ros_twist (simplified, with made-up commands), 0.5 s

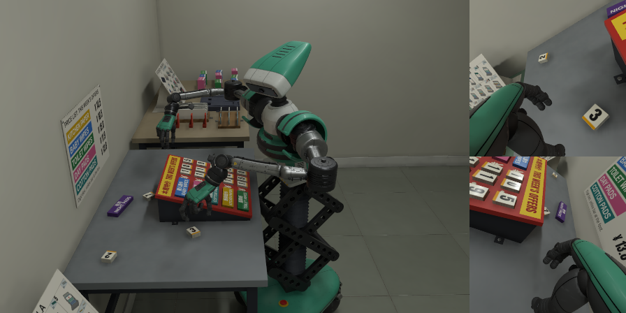R 459 -378 127, 1 0 -100, 64 77 0, 56, tips 15 11 125, 24 82 125, 6 82 125, -10 40 66, -21 39 60. L 515 299 119, -1 0 -100, -100 1 1, 65, tips 15 -6 124, 24 -86 126, 7 -87 126, -10 -40 66, -22 -39 59. Base. Camera 866 1667 967, -31 -86 -41, -94 35 -2

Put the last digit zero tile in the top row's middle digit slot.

finished: true
